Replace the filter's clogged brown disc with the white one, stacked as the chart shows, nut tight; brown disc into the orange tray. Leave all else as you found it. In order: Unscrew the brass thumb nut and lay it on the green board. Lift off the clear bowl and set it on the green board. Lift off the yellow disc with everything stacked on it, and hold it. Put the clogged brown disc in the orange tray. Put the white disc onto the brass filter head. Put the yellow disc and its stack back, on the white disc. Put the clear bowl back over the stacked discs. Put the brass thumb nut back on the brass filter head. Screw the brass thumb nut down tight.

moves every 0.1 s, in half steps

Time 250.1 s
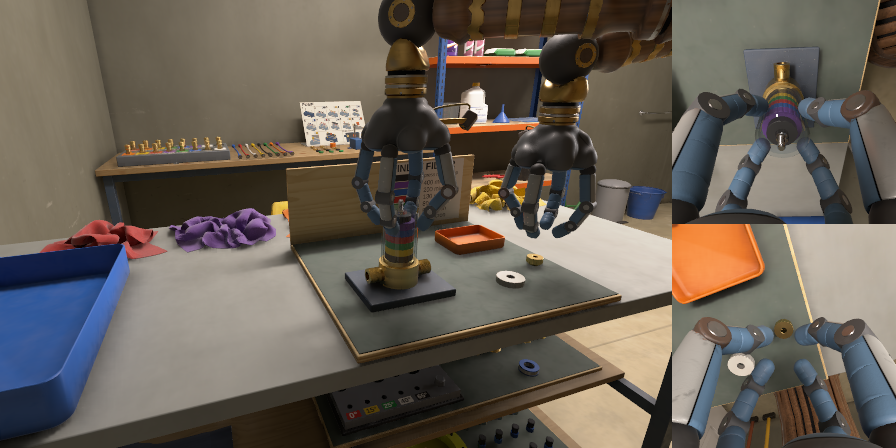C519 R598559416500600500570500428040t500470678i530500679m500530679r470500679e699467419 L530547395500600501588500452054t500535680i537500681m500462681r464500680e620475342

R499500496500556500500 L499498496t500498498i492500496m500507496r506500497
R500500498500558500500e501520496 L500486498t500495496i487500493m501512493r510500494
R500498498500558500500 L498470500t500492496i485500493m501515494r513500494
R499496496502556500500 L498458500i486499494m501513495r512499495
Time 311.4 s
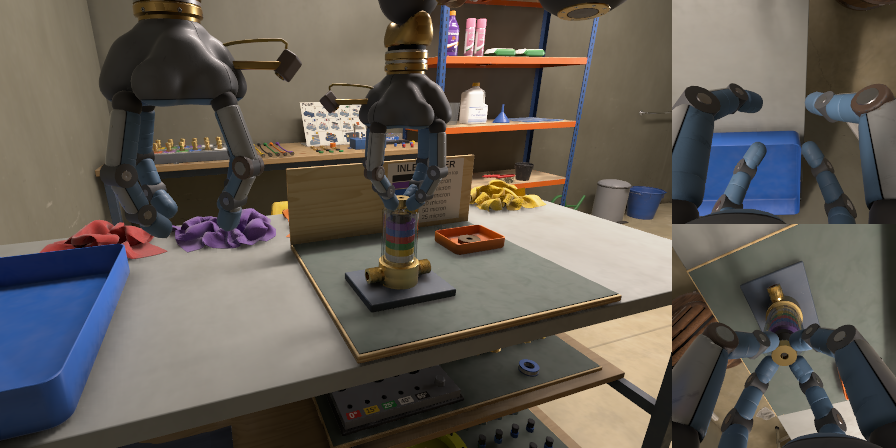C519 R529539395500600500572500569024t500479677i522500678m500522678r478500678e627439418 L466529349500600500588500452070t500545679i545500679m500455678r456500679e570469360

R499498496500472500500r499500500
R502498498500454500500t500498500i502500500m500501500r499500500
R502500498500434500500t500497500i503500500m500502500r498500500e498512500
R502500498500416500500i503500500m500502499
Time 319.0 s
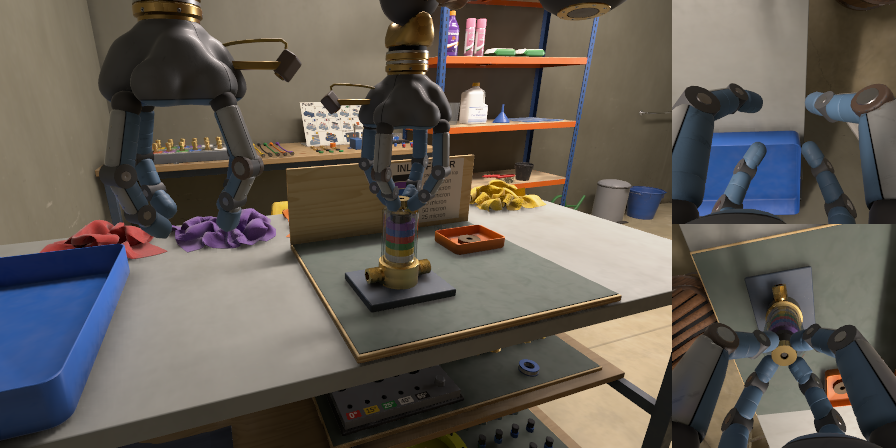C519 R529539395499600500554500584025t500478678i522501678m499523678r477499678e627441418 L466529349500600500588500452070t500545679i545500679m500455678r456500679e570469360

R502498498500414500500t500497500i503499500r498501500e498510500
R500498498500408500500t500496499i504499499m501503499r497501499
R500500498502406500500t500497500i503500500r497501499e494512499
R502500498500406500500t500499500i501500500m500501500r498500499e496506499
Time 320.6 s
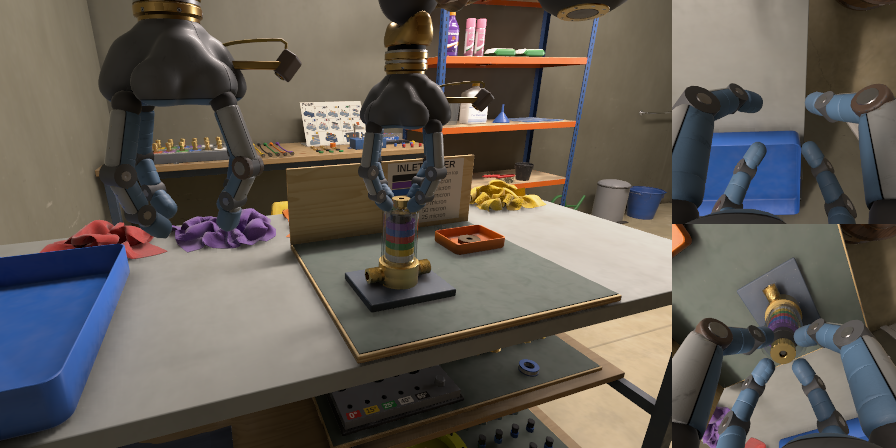C519 R529539395500600500419500442037t500471678i529500678m499528679r471500678e628445419 L466529349500600500588500452070t500545679i545500679m500455678r456500679e569469360

R502500498500406500500e500506500
R502498498500408500500
R502498498502408500500e500504500
R502498498502406502500
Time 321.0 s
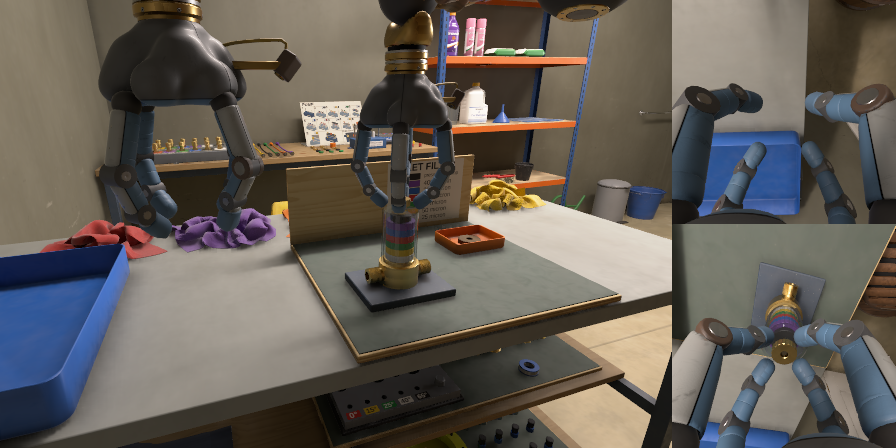C519 R530539396500600500486500401037t500471678i529500678m499528679r471500678e628446419 L466529349500600500588500452070t500545679i545500679m500455678r456500679e569469360

R499498496500406500500e500506500
R501500496500406500500
R500498498500408500500e496504499
R500498498500408500500
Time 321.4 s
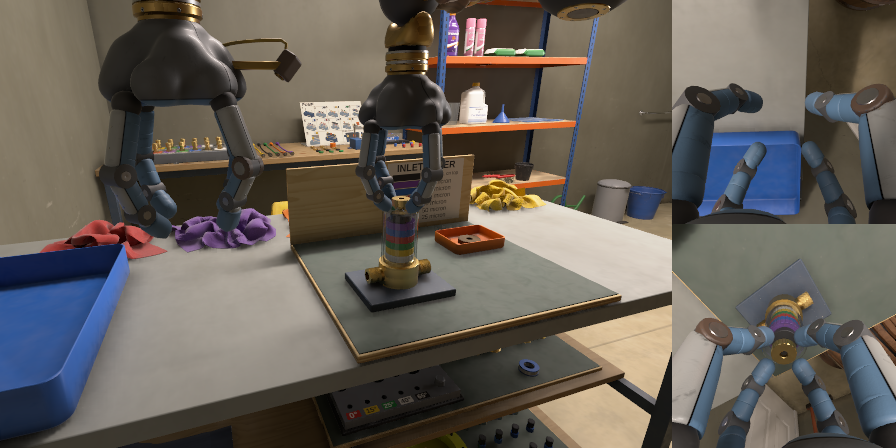C519 R530540395500600500548500412037t500471678i529500678m499528679r471500678e628446419 L466529349500600500588500452070t500545679i545500679m500455678r456500679e570469360

R500498498500406502500e500504500
R502500498500406502500
R502496498502408500500e500506500
R502498498502426500500
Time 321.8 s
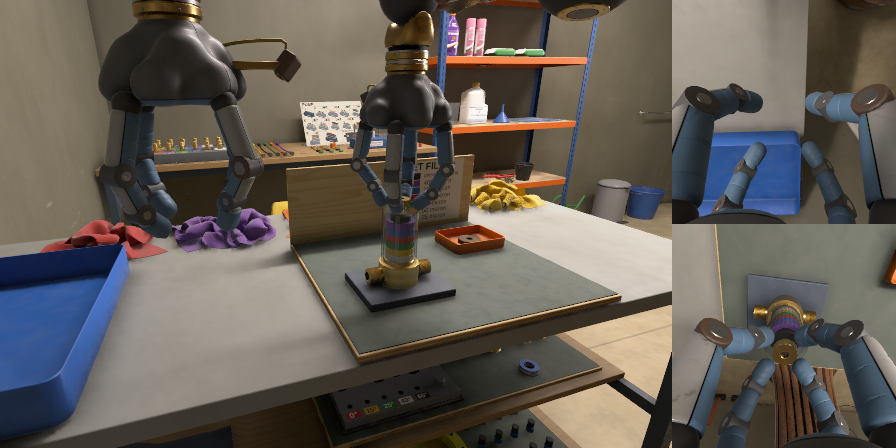C519 R529539395500600500597500474037t500471678i529500678m499528679r471500678e629447419 L466529349500600500588500452070t500545679i545500679m500455678r456500679e569469360

R500500498500462500500
hold
hold
R502496500502506500500t500501500i499500500m501498500r501500500
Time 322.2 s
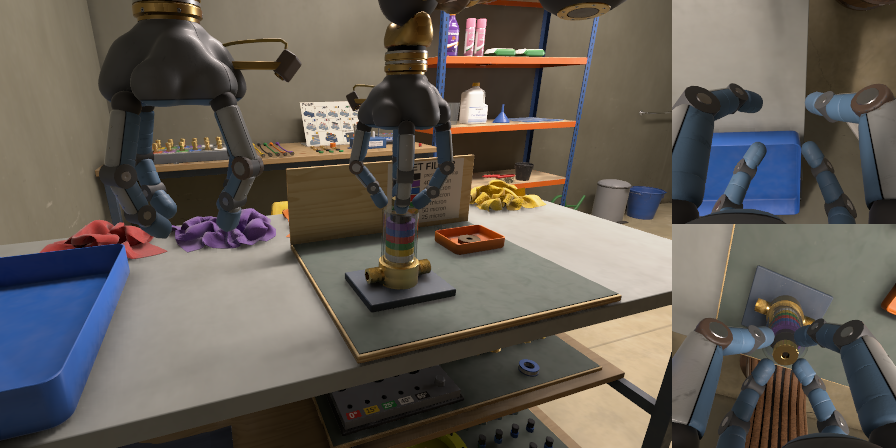C519 R529540395500600500600500491037t500471678i529500678m499528679r471500678e629448419 L466529349500600500588500452070t500545679i545500679m500455678r456500679e570469360

R504496499502514500500t500507500i493500500m501492500r507500500
R504498497500532500500t500511500i489500500m500488500r511500500e496500499
R502498498500550500500t500511500i489500500m500493500r512500500
R500498498500570500500t500499500i498500500m500499499r505500500e496502499
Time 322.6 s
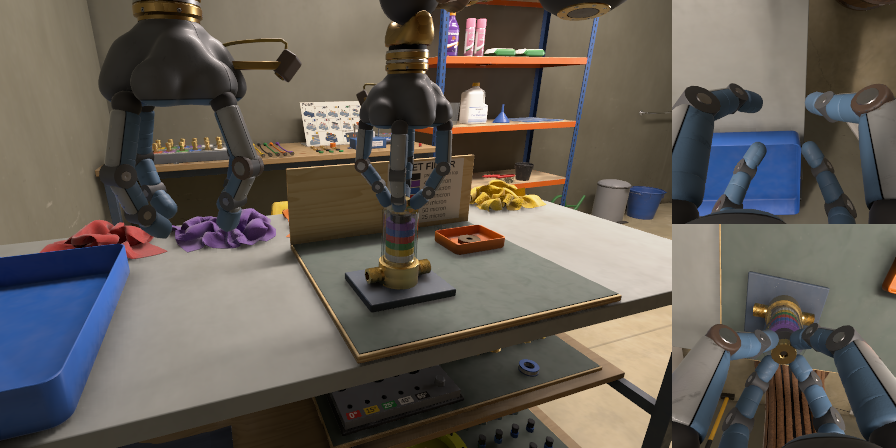C519 R530539396500600500595500468024t500478680i522500680m500522681r478500680e629447419 L466529349500600500588500452070t500545679i545500679m500455678r456500679e570469360

R502500498500586500500t500503497i496499497m500493496r504500497e496502499
R502500498500592500500t500506496i491499494m500488494r508500494e496502499
R500500498500594500500t500510495i487500493m499485493r512500493e496502499
R500498498500594500500m499487494
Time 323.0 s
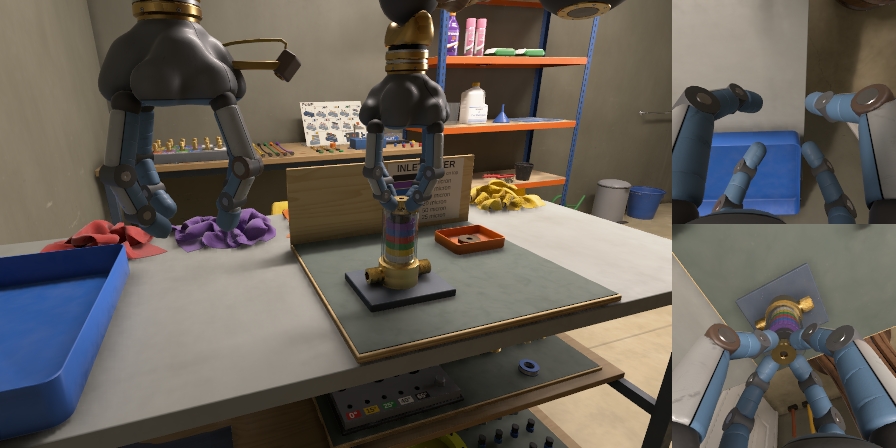C519 R530539395500600500552500415023t500478679i522500679m500521679r479500679e628446419 L466529349500600500588500452070t500545679i545500679m500455678r456500679e569468360

R502498498500594500500t500508496r511500494e496502499
R502498498500594500500
R500498498500592500500m501487493e498496498
R500498498500592500500
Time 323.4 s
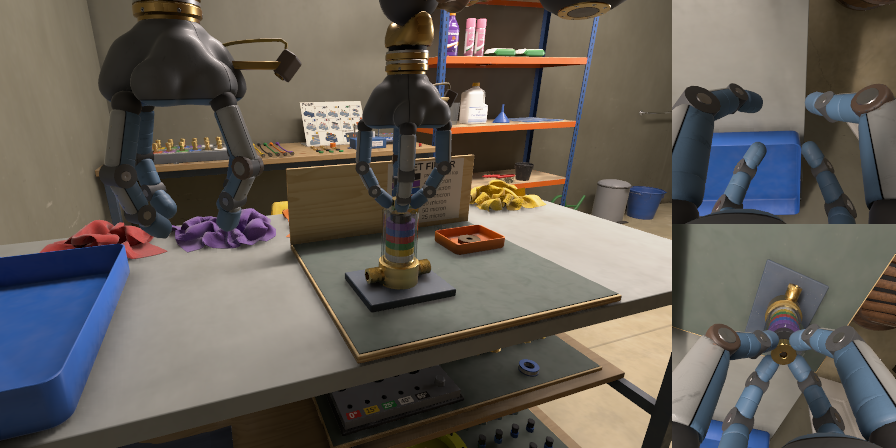C519 R530539395500600500492500400023t500478679i521500679m500521679r478499679e628445419 L466529349500600500588500452070t500545679i545500679m500455678r456500679e570469360

R502498498500594500500
R502498498500594500500e496498499 L500498498
R502498498500594500500
R502498498500592500500
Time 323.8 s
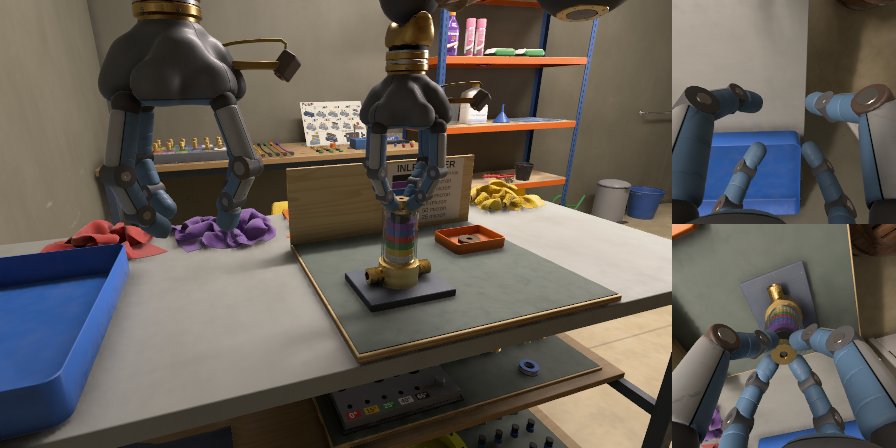C519 R530540395500600500422500437023t500478679i521500679m500521679r479499679e628445419 L466529349500600500588500452070t500545679i545500679m500455678r456500679e569469360

R502498498500592500500e496498499
R502498498500594500500
R502498498500594500500e496500499
R502498498500594500500
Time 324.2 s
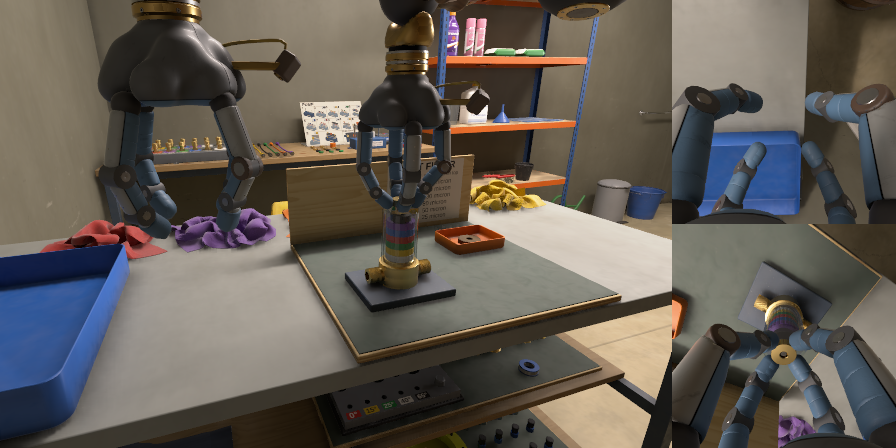C519 R530540396500600500400500504023t500478679i521500679m500521679r479500679e628444419 L466529349500600500588500452070t500545679i545500679m500455678r456500679e569469360

R502498498500594500500e496502499
R502498498500592500500
R502498498500592500500e496500499
R502498498500594500500e498492498
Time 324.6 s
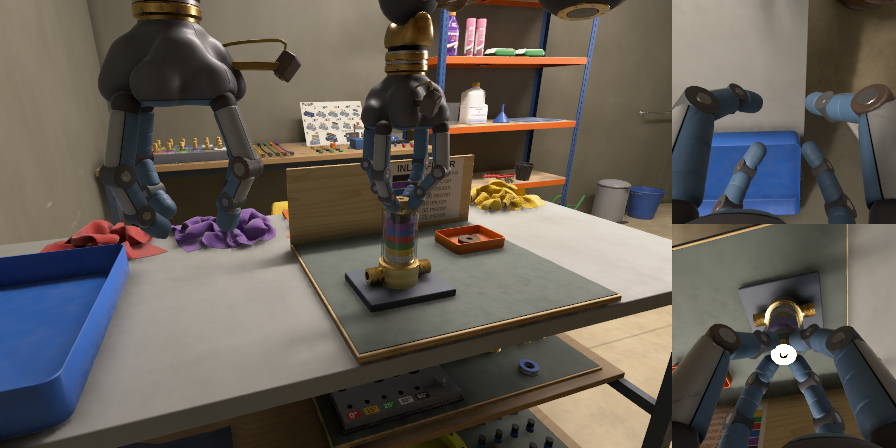C519 R530540396500600500422500562023t500478679i521500679m500521679r479500679e628443419 L466529349500600500588500452070t500545679i545500679m500455678r456500679e569469360

R502498498500594500500
R502498498500592500500e496502499
R502498498500592502500
R501498496500594502500e496498499
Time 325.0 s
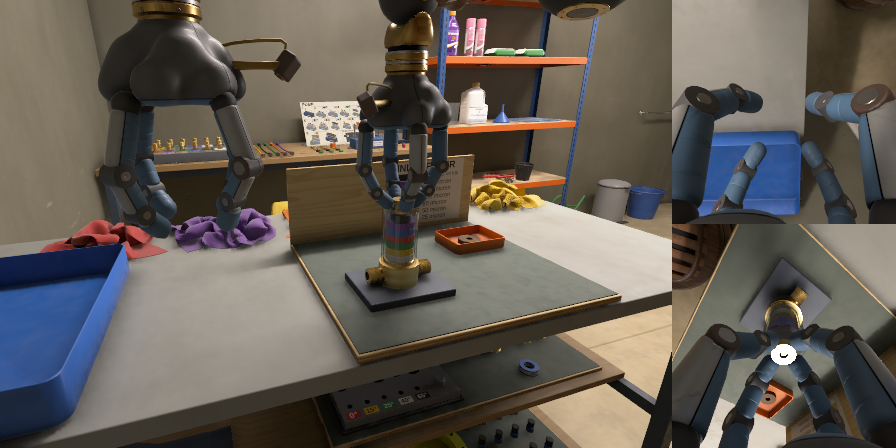C519 R530540396500600500491500600023t500478679i521500679m500521679r479499679e628442419 L466529349500600500588500452070t500545679i545500679m500455678r456500679e569469360

R502498498500594500500
R502498498500594500500e491500497
R502498498500594500500
R499498496500574500500e498496498
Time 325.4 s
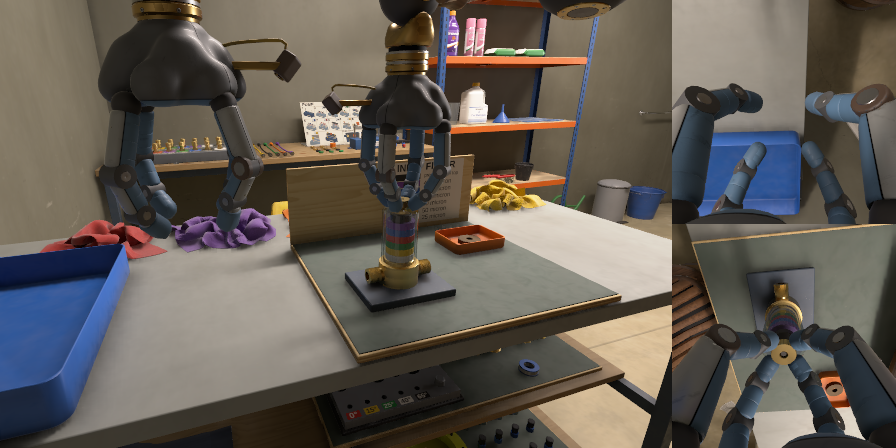C519 R530540396500600500560500580023t500478679i521500679m500521679r479499679e627441419 L466529349500600500588500452070t500545679i545500679m500455678r456500679e569469360

R500498498500536500500
R500498498500510500500
hold
hold
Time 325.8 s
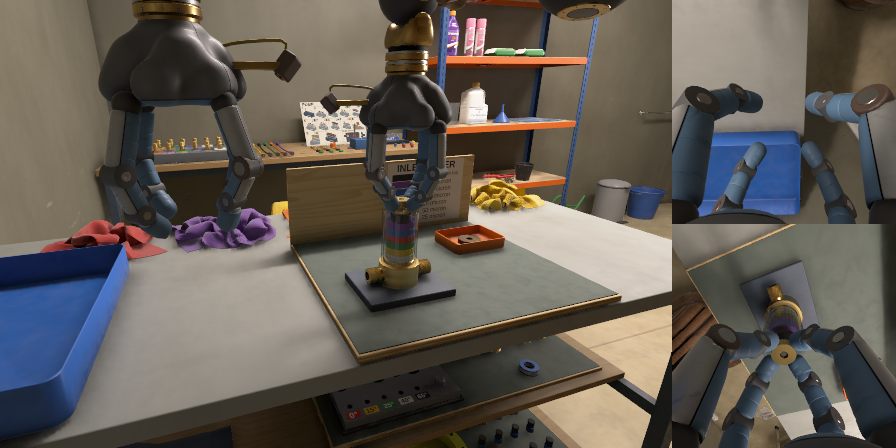C519 R530540396500600500572500569023t500478679i521500679m500521679r479499679e627440418 L466529349500600500588500452070t500545679i545500679m500455678r456500679e569469360

R502498498500494502500t500505498i494499497m501493497r506501497
R502498498500484502500t500501500i499500500m500499500r501500500
R500498498500468500500t500499500i501500500m500501500r499500500
R499498496500450500500t500498500i502500500m500502500r498500500e494510499
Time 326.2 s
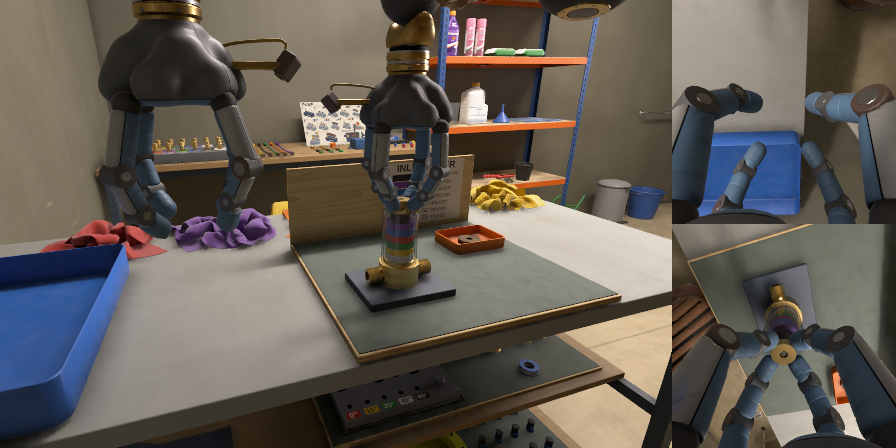C519 R530540396499600500562500578025t500478679i522501679m499522680r477499679e628441419 L466529349500600500588500452070t500545679i545500679m500455678r456500679e569469360

R501498496500430500500t500498499i502500499m501502499r498500499
R502498498502414500500t500497500i503500500m501502500r497500500e494510499
R502500498502408500500t500495500i505500500m501506499r495501500e496506499
R502500498500408500500
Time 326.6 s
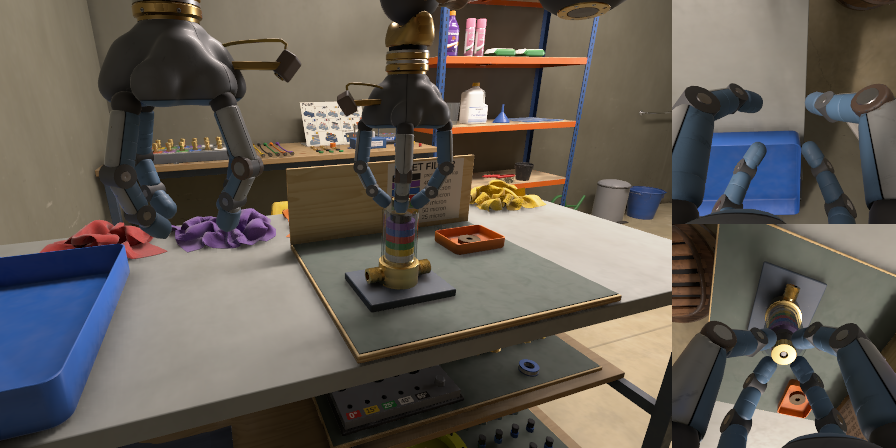C519 R530539395499600500506500600032t500474679i525501679m500525679r474499679e628442419 L466529349500600500588500452070t500545679i545500679m500455678r456500679e569469360

R502498498500408500500i503499500m500504500e498512500
R500498498500406500500
R500498498500406500500e496506499
R502500498502408500500
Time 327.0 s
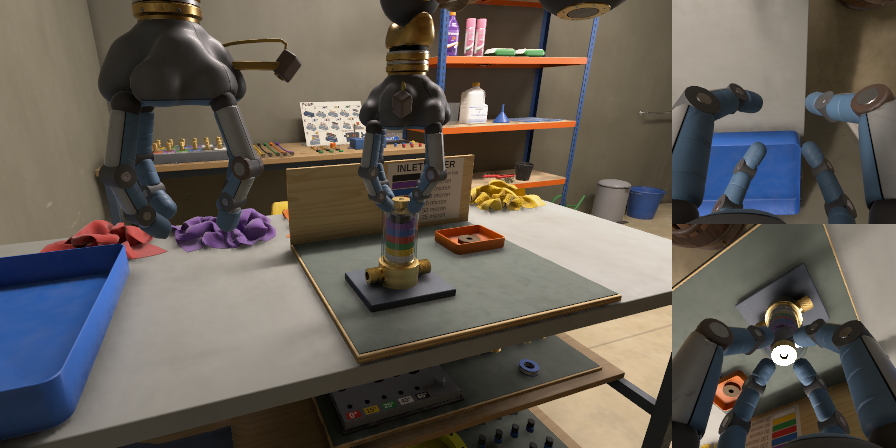C519 R530540395499600500438500579038t500471679i528500679m500529679r472500679e628443419 L466529349500600500588500452070t500545679i545500679m500455678r456500679e569469360

R500498498502408500500e496506499
R502498498500406500500
R500498498500406500500e494508499
R502498498502408500500
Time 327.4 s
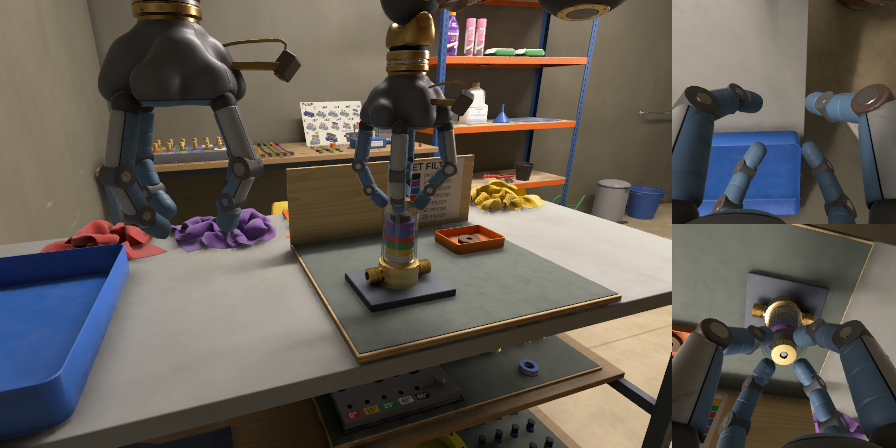C519 R530540395499600500404499527038t500471679i528500679m500529679r472500679e628444419 L466529349500600500588500452070t500545679i545500679m500455678r456500679e569469360

R502498498502408500500
R502500498500406500500e496508499
R500500498500406500500
R500498498500408500500e496506499
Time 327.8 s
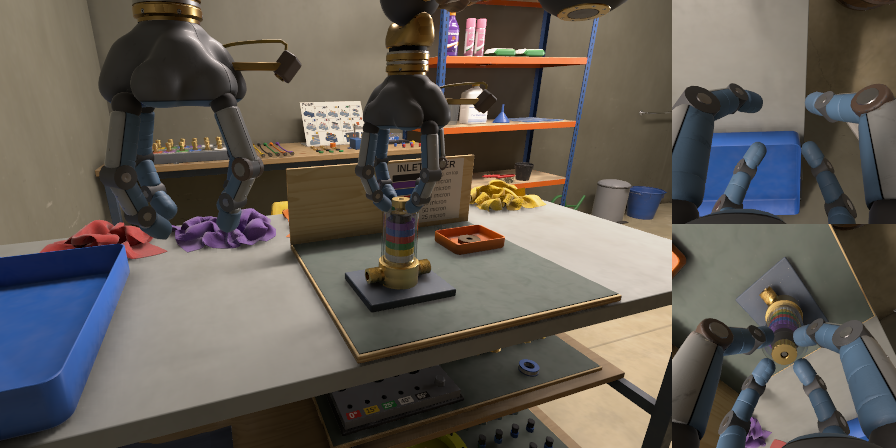C519 R530540395499600500414499449038t500471679i528500679m500529679r472500679e629445419 L466529349500600500588500452070t500545679i545500679m500455678r456500679e569469360

R502498498502408500500
R502498498502406500500e496506499
R501498496500406500500
R502498498500408500500e500506500
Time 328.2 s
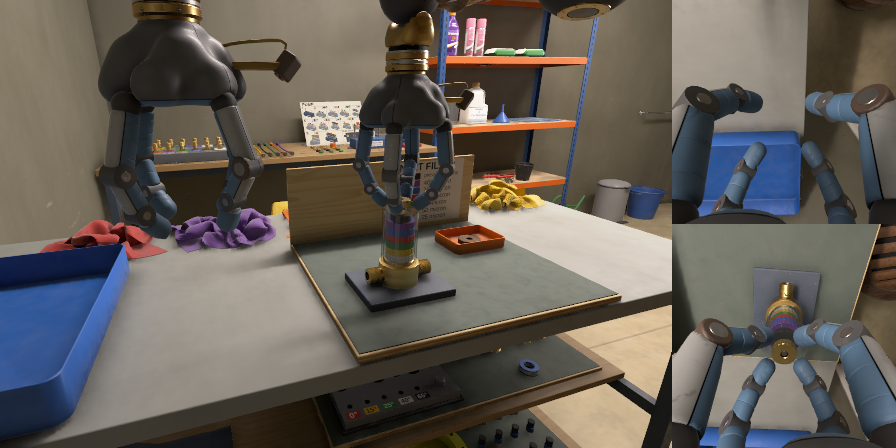C519 R530539395500600500470500405038t500471679i528500679m500529679r472500679e629446419 L466529349500600500588500452070t500545679i545500679m500455678r456500679e569469360

R502500498502408500500
R500498498502408500500e496504499
R500498498500406500500
R500498498500406500500e500506500
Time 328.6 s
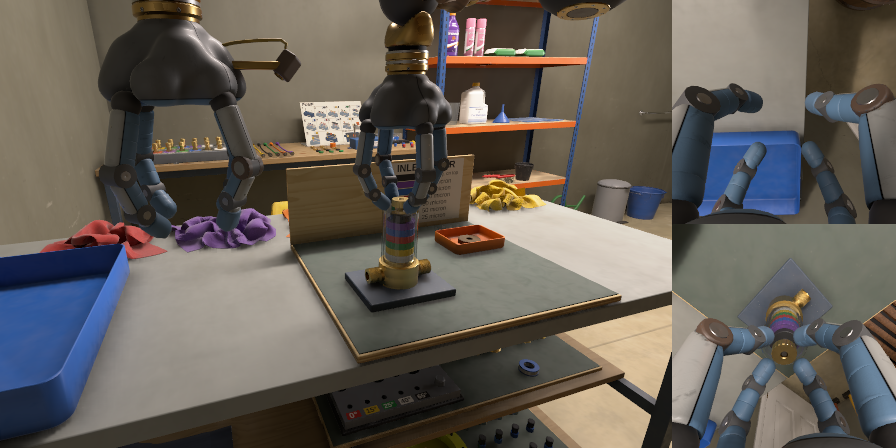C519 R530539396500600500540500408038t500471679i528500679m500529679r472500679e629446419 L466529349500600500588500452070t500545679i545500679m500455678r456500679e569469360

R502500498500408500500
R502498498500408500500e500506500
R502498498500408502500e500500500
R500498498500406502500
